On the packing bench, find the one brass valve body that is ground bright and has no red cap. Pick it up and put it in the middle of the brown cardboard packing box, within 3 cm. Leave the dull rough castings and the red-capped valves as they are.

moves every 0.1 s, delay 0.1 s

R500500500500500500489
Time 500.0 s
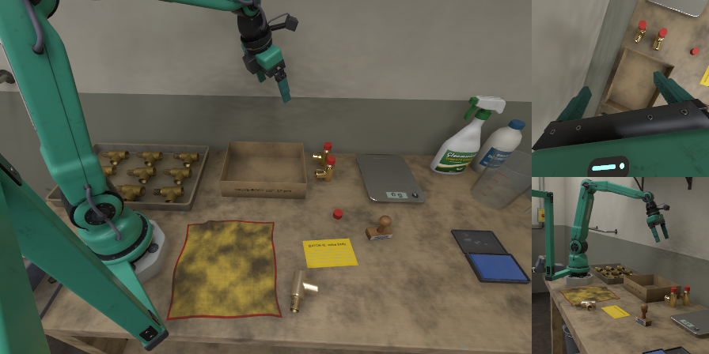C544 R506575412529592527553508416110

R501502492501501499500
R502506481501504498500
R503511464502507497500
R504517450503510496500
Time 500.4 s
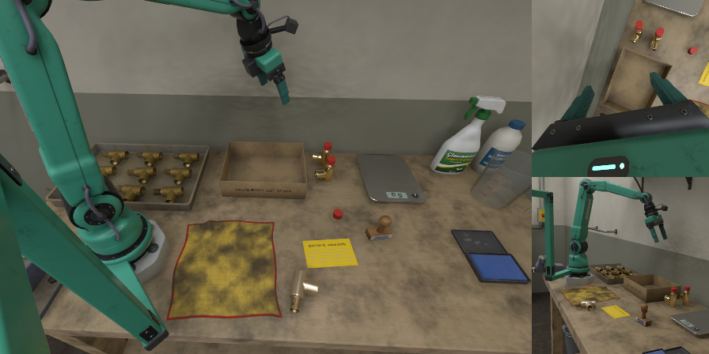C544 R506576409531591527551508415099

R504521439503512496500
R504523434503514495500
R504524432503515495500
R505525431502515495500
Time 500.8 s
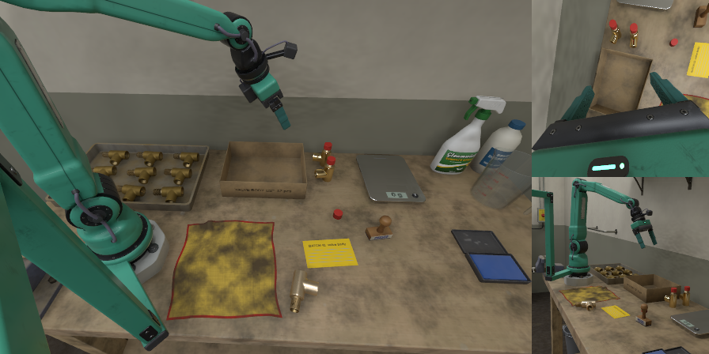C544 R507583389539588526539509409099

R505526431502516496500
R505527431501517496500
R504527431501518496500
R504528430501518495500
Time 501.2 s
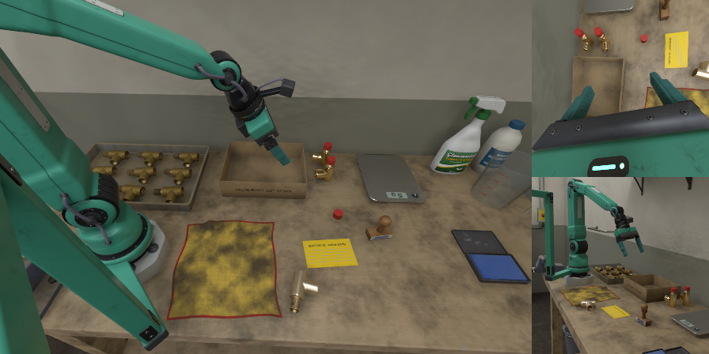C544 R509593364549585519519510402099

R504529430501519495500
R504530430500519496500
R505531431500519496500
R505533431500520496500
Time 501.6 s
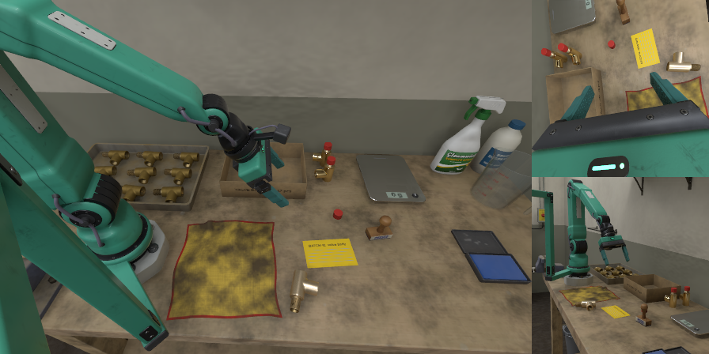C544 R510601345555583510501511401099

R505534432499520496500
R504536432499519496500
R506539434499518497500
R507542437499517497500
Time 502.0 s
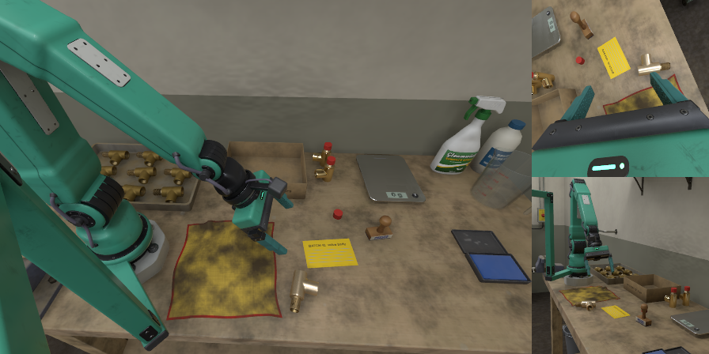C544 R511613323560580497479511403099

R508542447499514497500
R509538459499510498500
R508530473499506498500
R507520484
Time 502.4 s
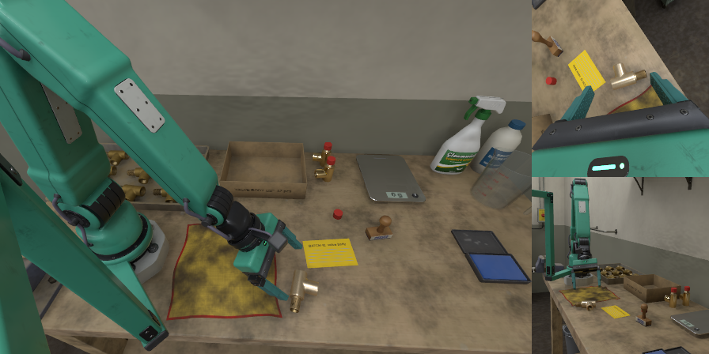C544 R514626307561578487465512407099

R504511492
R502505497
hold
hold
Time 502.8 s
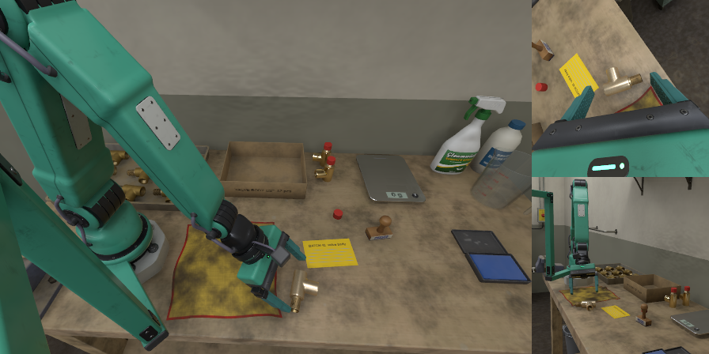C544 R516630304561578485464511408099

R501501500
R503507499
R507514499
R510524498
R513529498
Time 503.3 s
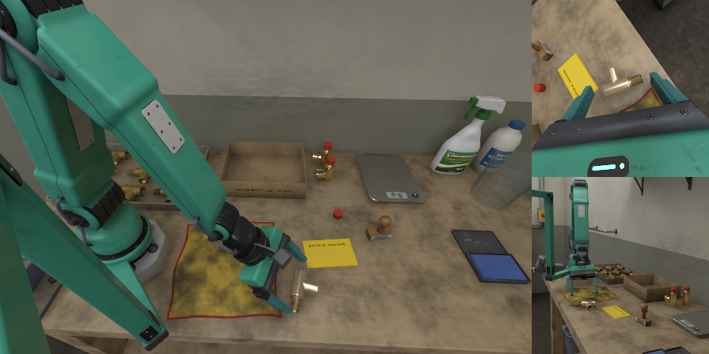C544 R517632304561578485464511408099

R512527499
R509522499
R506514500
R504509500
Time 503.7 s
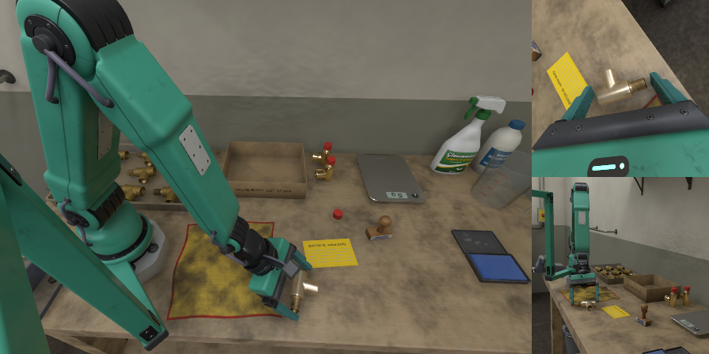C544 R521641304561578485464511407099

R502505500
hold
hold
hold
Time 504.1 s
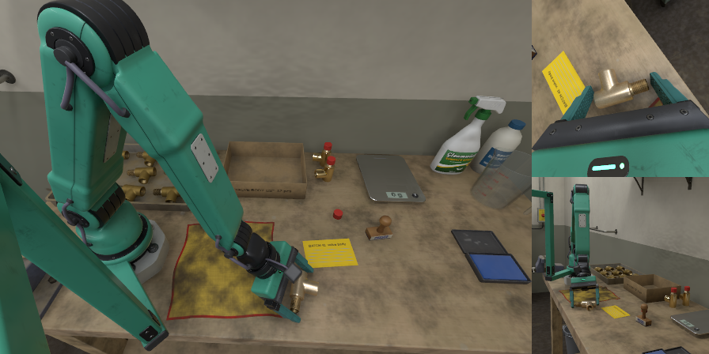C544 R521643304561578486464511407099

R501500500500500501460
R501500501500500501460
R500500501500500500460
R500501500500500500490
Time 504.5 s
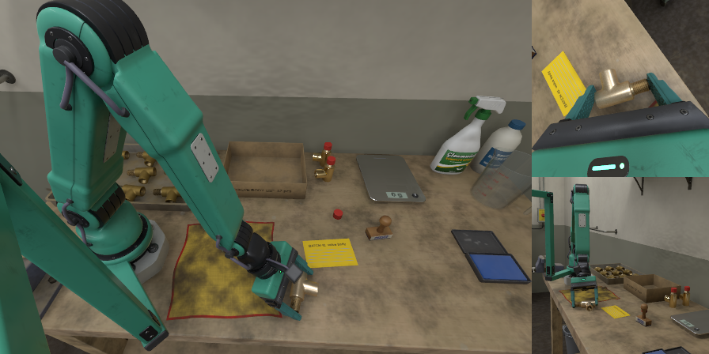C544 R522643304561578486464511407089

R500499500500500500490
R500492501500500500490
R500481503
R500468509500498500500
R500458516500496500500
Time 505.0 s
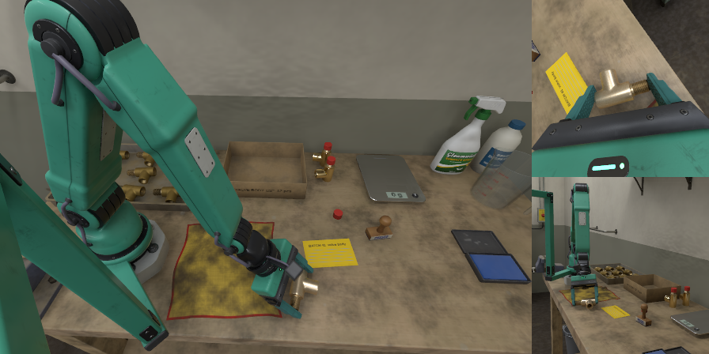C544 R521640304561578486464511407089

R500452529500492500500
R499453541500489500500
R499459553500486500500
R499467562500484500500
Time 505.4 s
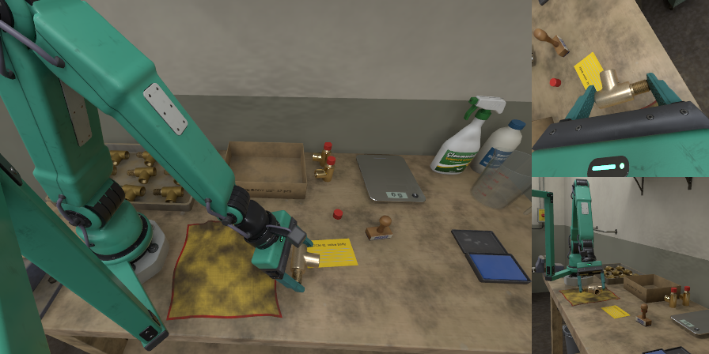C544 R521623316562578493475511404089

R499475568500482500500
R498482571500481500500
R496487573501481500500
R495491574501481501500
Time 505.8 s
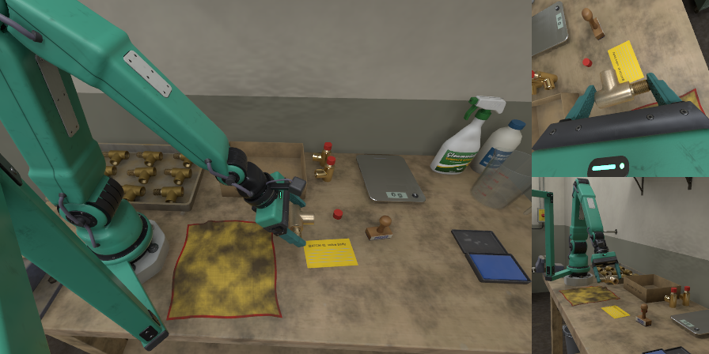C544 R521617335562578504493511401089

R493495575500481501500
R492498575500480501500
R489501574500481501500
R487502574500481501500
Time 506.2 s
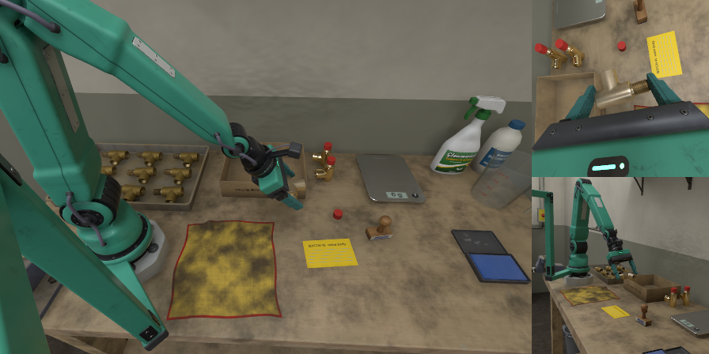C544 R518615362558579519518511402089

R483505573500481502500
R480507572499481502500
R475509570499482502500
R471510566499482502500
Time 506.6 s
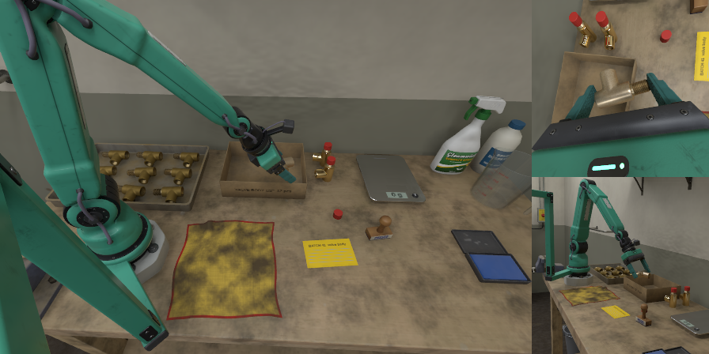C544 R513617385551581530538510408089

R469510556499485503500
R470508545499487502500
R476507531499491502500
R483504519499494501500
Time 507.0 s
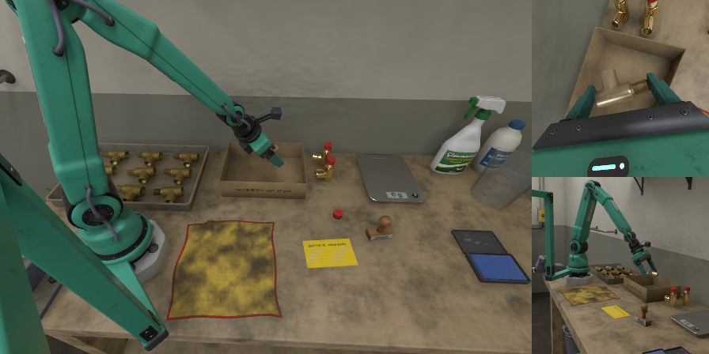C544 R504620400544582536551510414089

R491502510
hold
hold
R499500501
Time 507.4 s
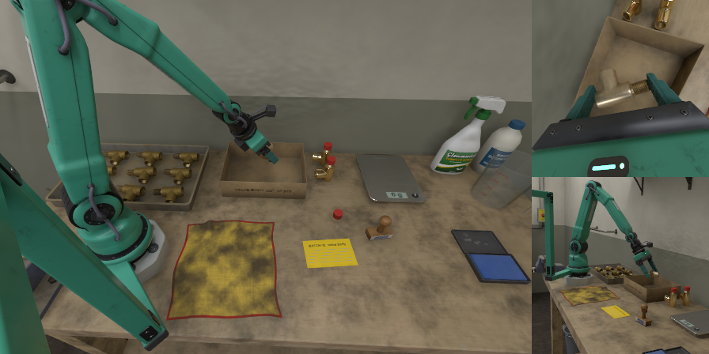C544 R501621403542583537554510416089

hold
R500500500500500500500
R500505500
R499514500501500499500
R499526500
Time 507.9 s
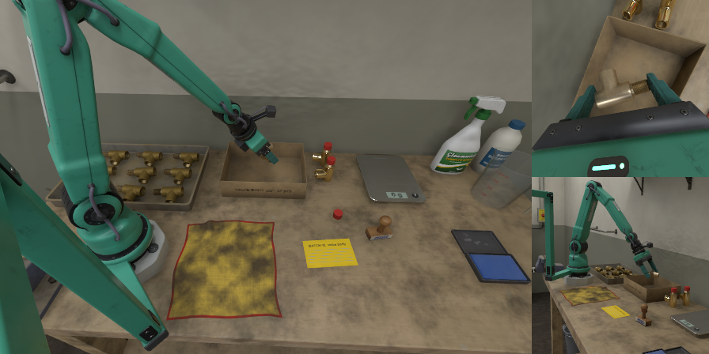C544 R501622404542583537554510416089

R498537500502500499500
R499541500
R499538500501500499500
R499530500
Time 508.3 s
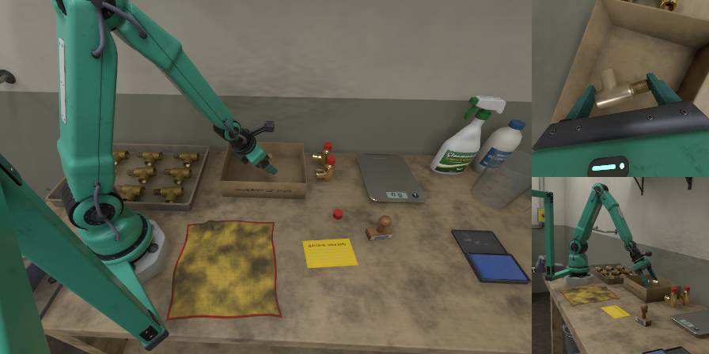C544 R501634404543582538554511416089

R499522500
R499514500
R499509500
hold
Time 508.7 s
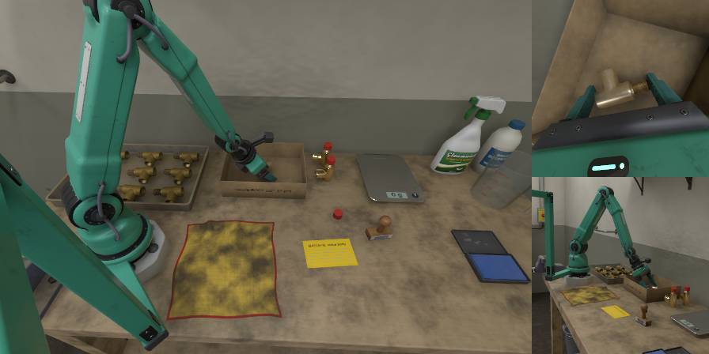C544 R501641404543582538554511417089

R500502500
hold
hold
R500499500500500500500
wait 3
R500500500500500500514
R500500500500500500512
hold
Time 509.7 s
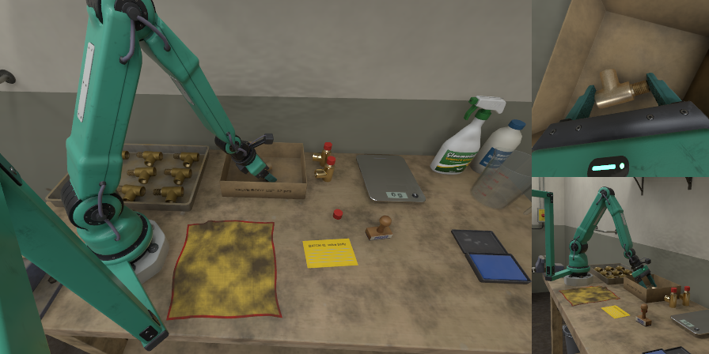C544 R501642404543581538554511417088

hold
hold
R499494499
R498487498
R497472496
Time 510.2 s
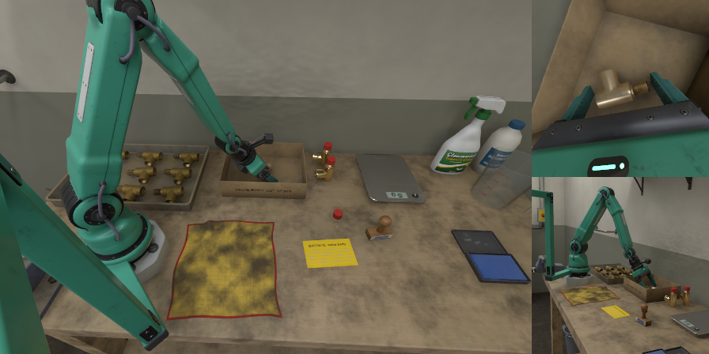C544 R501642404543581538554511417100

R496459495501500499500
R495445495503500496500
R495437495505500494500
R495437496507500492500
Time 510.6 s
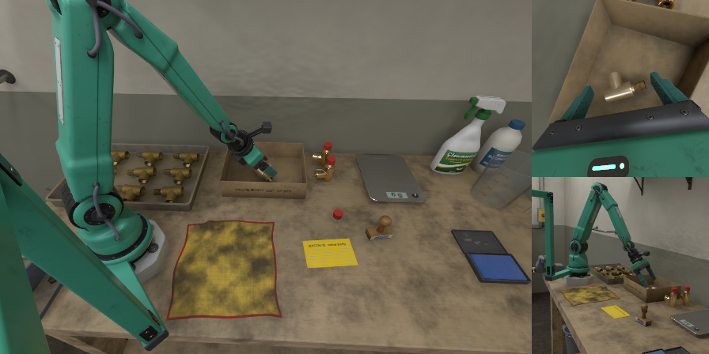C544 R499627402545580540554511417100

R496443496508500491500
R496454497508500492500
R497464497507500493500
R497478498
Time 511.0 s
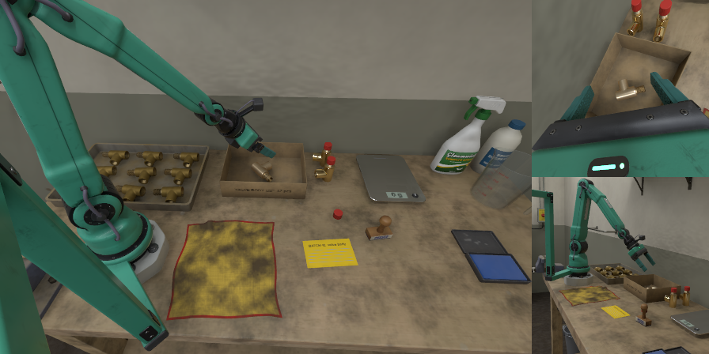C544 R498608401553571547555513418100

R499489499
R500496500501500499500
hold
hold
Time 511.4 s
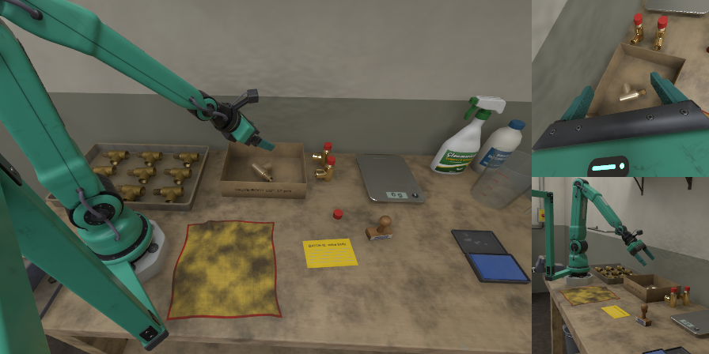C544 R497604400555568548556513418100

hold
hold
hold
hold
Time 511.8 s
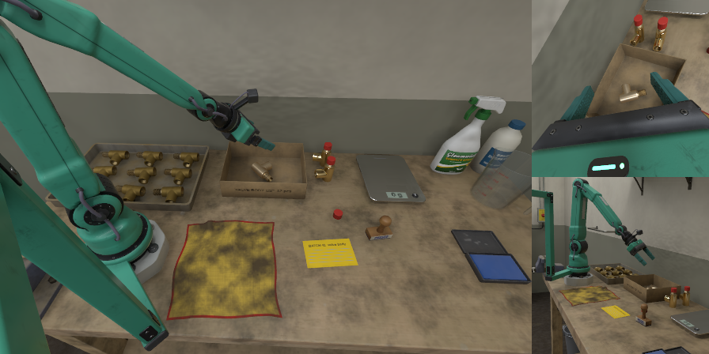C544 R497604400555568549556514418100

hold
hold
hold
hold
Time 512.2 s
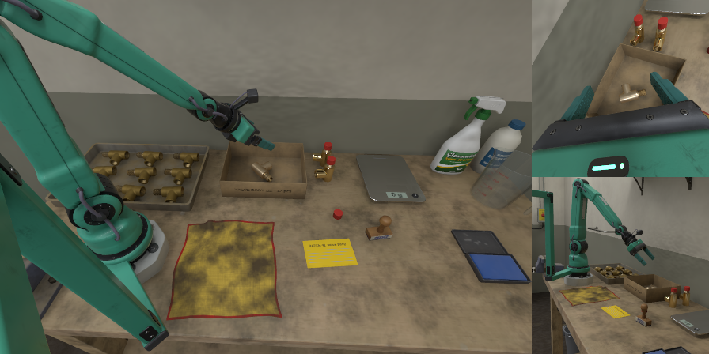C544 R497604400555568549556514418100

done
